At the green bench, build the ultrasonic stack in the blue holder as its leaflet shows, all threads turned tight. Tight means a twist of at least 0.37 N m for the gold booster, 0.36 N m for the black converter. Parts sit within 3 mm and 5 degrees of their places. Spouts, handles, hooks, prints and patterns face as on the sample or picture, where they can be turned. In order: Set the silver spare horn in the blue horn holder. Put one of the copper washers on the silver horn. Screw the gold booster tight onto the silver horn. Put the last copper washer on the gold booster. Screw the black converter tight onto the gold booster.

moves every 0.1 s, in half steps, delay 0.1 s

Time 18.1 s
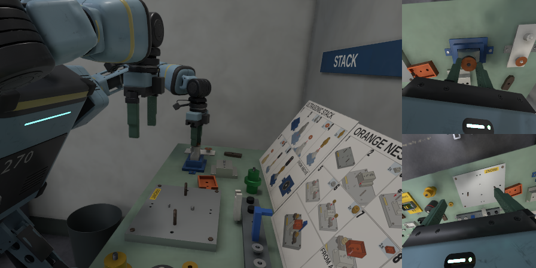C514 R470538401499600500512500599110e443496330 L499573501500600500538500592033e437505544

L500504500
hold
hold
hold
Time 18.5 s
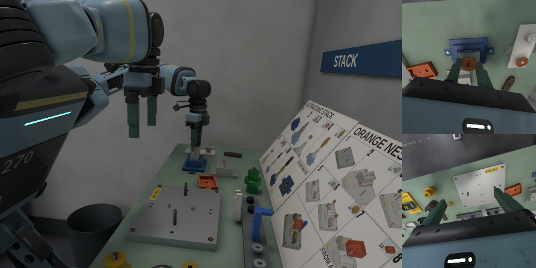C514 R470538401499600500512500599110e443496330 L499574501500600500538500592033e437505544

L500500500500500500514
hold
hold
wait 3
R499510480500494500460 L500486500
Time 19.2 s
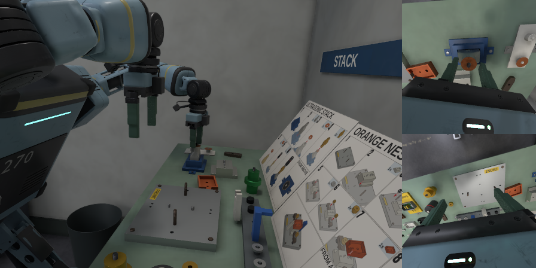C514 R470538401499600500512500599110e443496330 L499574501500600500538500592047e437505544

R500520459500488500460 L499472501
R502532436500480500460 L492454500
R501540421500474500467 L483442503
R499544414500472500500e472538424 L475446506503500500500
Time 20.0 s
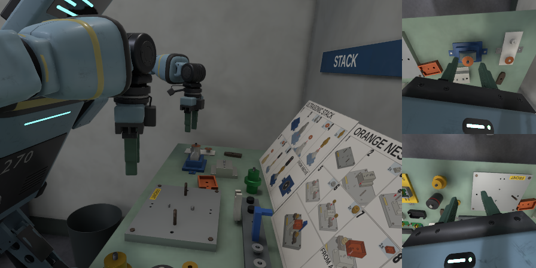C514 R470551376500600500484500599054e435509306 L493560502500600501538499592047e431501547

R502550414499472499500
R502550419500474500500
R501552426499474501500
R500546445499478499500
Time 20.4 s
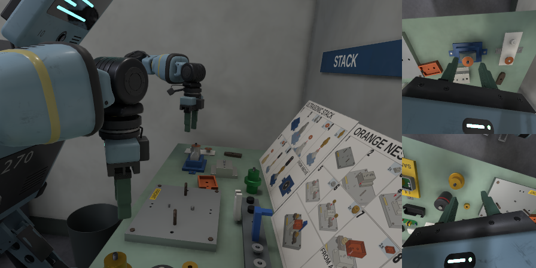C514 R470561356500600501463500593054e424519293 L493559503500600501538499592047e431501547

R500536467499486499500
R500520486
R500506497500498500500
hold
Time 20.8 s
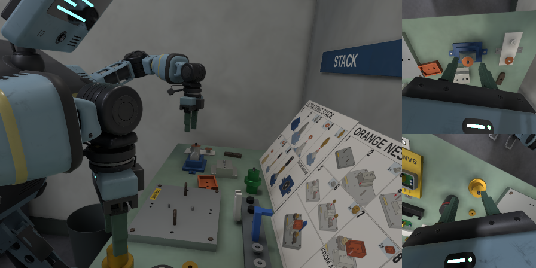C514 R470571346500600500451500587054e419524288 L493559503500600501538499592047e431501547

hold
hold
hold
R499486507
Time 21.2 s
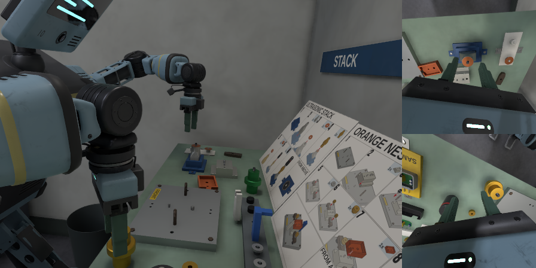C514 R470571346500600500450500587054e419524288 L493559503500600501538499592047e431501547

R496476518
R493478540
R488488560e532480527
R485502568499500501500
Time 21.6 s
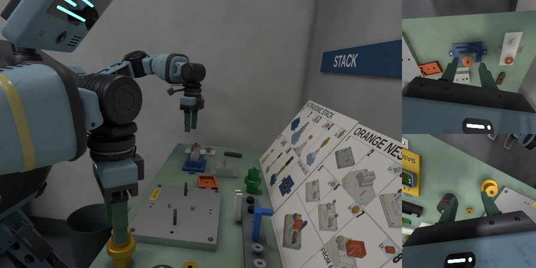C514 R469567350500600500451500587054e422522290 L493559503500600501538499592047e431501547

R485514566
R490524546
R495526523
R497518509
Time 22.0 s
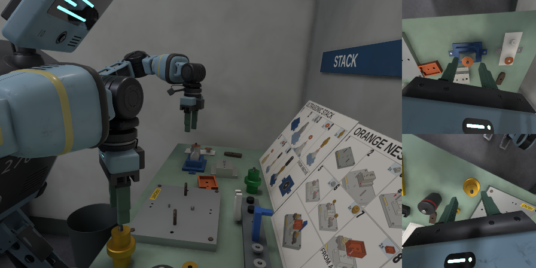C514 R466569363500600499450501587054e429520297 L493560503500600501538499592047e431501547

hold
hold
hold
R500514500
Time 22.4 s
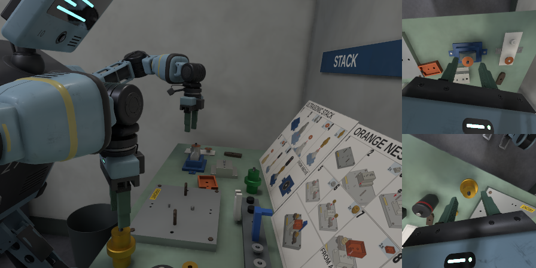C514 R466572365500600499451500587054e430521297 L493559503500600501538499592047e431501547

R500528500
R499538499
R500542500
R500540500501500499500e497514494
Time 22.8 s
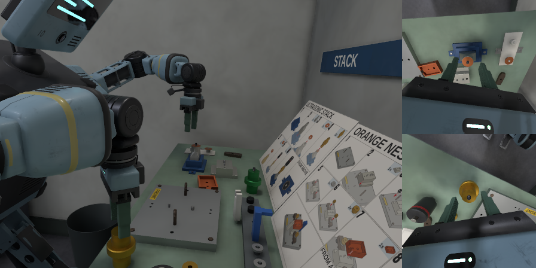C514 R466578365500600499451500587054e430524297 L493560503500600501538499592047e431501547

R500532500
R500518500
R500508500
hold
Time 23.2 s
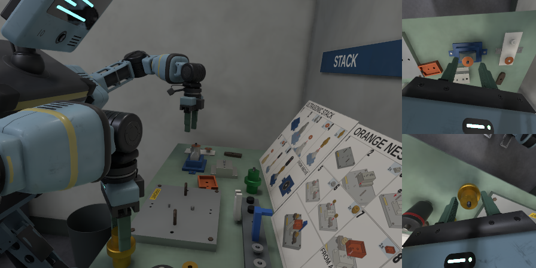C514 R466584365500600500451500587054e430527296 L493559503500600501538499592047e431501547

hold
R500500500500500500460
R500500500500500500460
R500500500500500500460
R500500500500500500464
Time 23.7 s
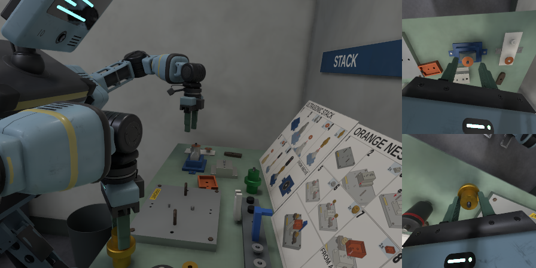C514 R466584365500600500451500587036e430527296 L493560503500600501538499592047e431501547

hold
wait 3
R500488500
R500474500
R500452503500494500500
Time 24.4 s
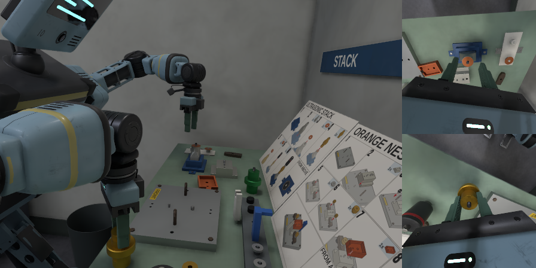C514 R466583365500600500450500587035e430527296 L493560503500600501538499592047e431501547

R502434507500490500500
R503420520500486500500
R505414535500482500500e519452529
R509420555499482501500
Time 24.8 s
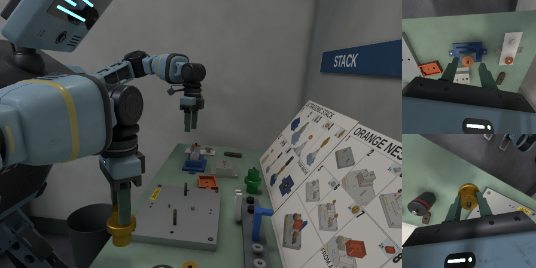C514 R466570367500600500445500583035e431521298 L493559503500600501538499592047e431501547

R512436572499482501500
R515456586500480500500
R515472594501482499500e546476579
R515486597500482500500e543480585
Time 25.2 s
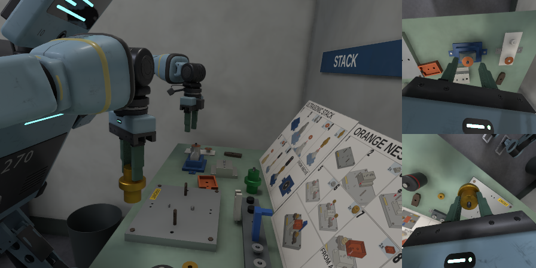C514 R469556382499600500433500574035e440512311 L493560503500600501538499592047e431501547

R515492597500482500500e541488588
R515494597501482499500e535492588
R514496590501482499500e526492583
R512496572500486500500
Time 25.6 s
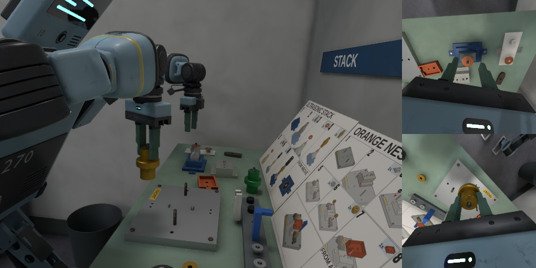C514 R472553403500600500423500564035e449509331 L493559503500600501538499592047e431501547

R507496551500492500500
R504498525
hold
hold
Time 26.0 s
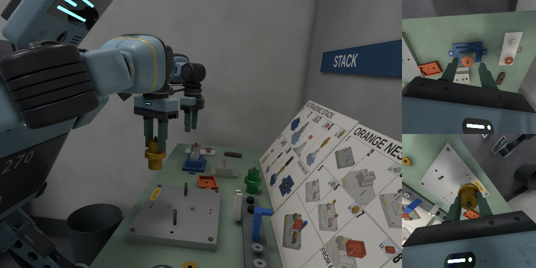C514 R474553415499600499419500559035e452508342 L493560503500600501538499592047e431501547

hold
hold
R500500500500498500500 B504504506
B510510517
